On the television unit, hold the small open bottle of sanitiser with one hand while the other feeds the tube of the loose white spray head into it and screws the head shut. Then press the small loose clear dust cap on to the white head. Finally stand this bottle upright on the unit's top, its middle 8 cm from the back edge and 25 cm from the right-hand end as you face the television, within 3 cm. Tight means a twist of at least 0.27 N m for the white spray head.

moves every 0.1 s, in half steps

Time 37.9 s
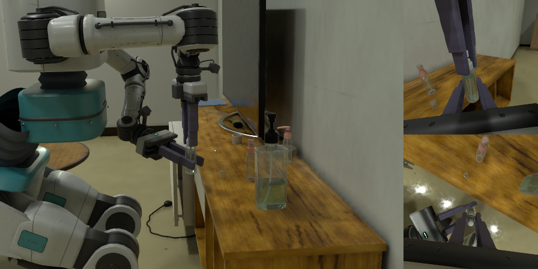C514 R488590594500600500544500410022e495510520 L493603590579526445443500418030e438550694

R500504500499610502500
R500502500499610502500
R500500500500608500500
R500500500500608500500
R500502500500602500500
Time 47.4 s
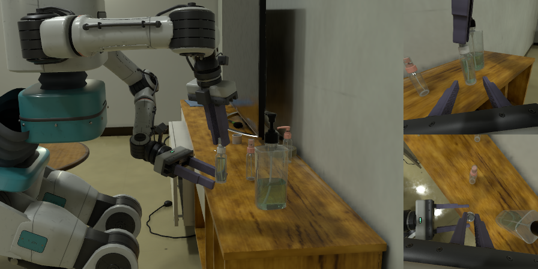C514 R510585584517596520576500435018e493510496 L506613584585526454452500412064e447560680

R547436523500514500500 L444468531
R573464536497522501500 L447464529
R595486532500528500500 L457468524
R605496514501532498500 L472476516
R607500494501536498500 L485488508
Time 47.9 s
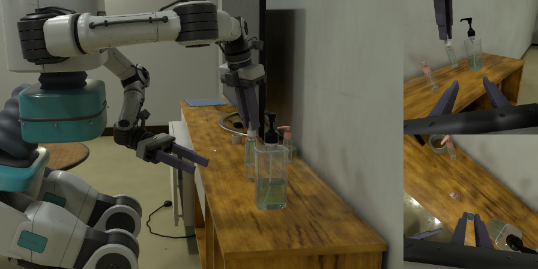C514 R533578590520597515558500418018e494507508 L495605590585526454452500412064e438556690

R607502479501538498500 L492496504
R606502469501538496500
R603504459501536498500
R597510447499536497500
R586516433499534497500
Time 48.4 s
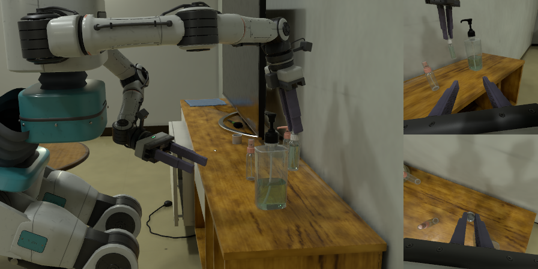C514 R560579579524597507526500404018e495510517 L494605591585526454452500412064e438556690

R570526424499530497500
R552536420501526498500
R535548436501518498500
R518558464499510497500
R506558487
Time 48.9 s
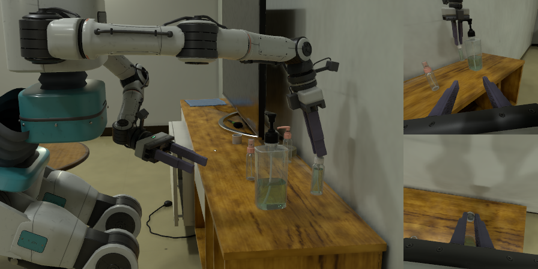C514 R571592564526596502509500400018e495516516 L494605591585526454452500412064e438556690

R501544496
R500524500
R499510502
hold
hold
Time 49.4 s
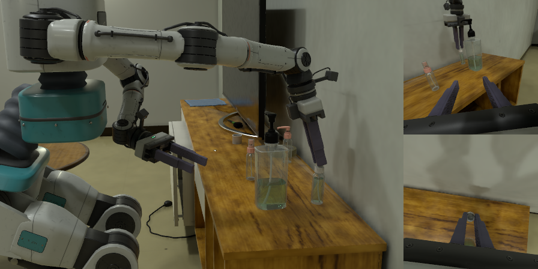C514 R571596563527596502509500400018e495519516 L494605591585526454452500412064e438556690

R500504500501500503527
hold
R499504502500500500500
hold
R500500500
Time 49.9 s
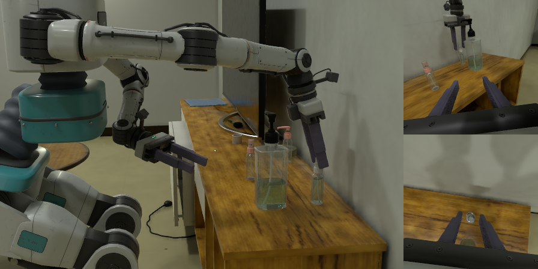C514 R571596563526596502509500400045e495520517 L494605591585526454452500412064e438556690

hold
R500484500
R500460500
R500434500500500500508
R498416499
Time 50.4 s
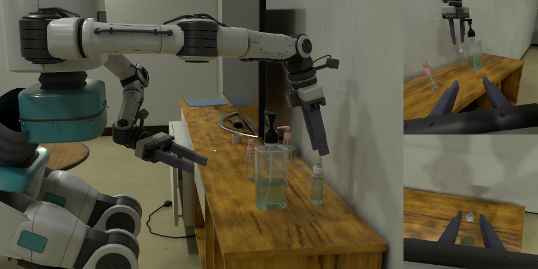C514 R571586563527596502509500400045e495515515 L494605591585526454452500412064e438556690

R498416499500500500515
R500436500
R500464500
R500486500
hold
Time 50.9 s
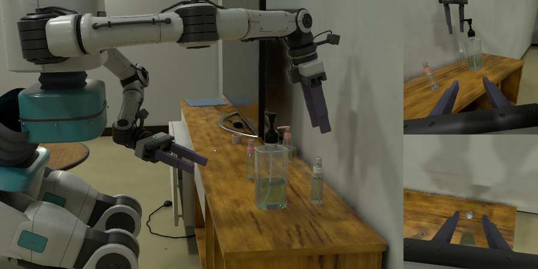C514 R571574563527596502509500400060e495508514 L494605591585526454452500412064e438556690

hold
hold
hold
hold
hold
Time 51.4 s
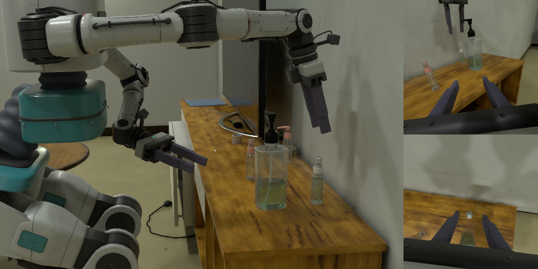C514 R571574563526596502509500400060e495508514 L494605591585526454452500412064e438556690

hold
hold
hold
hold
hold
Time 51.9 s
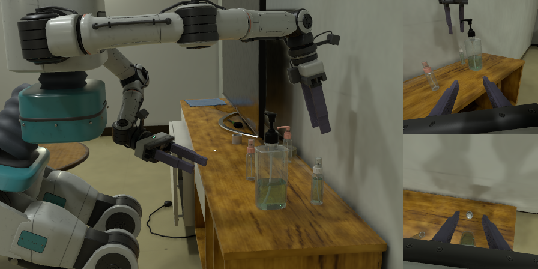C514 R571574563526596502509500400060e495508514 L494605591585526454452500412064e438556690

hold
hold
hold
hold
hold
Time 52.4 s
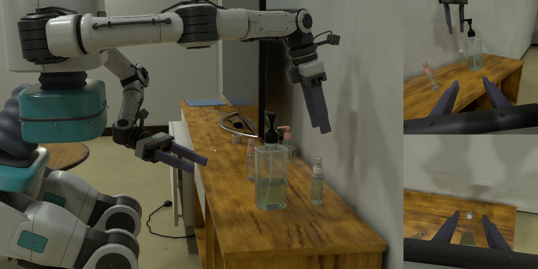C514 R571574563526596502509500400060e495508514 L494605591585526454452500412064e438556690

done
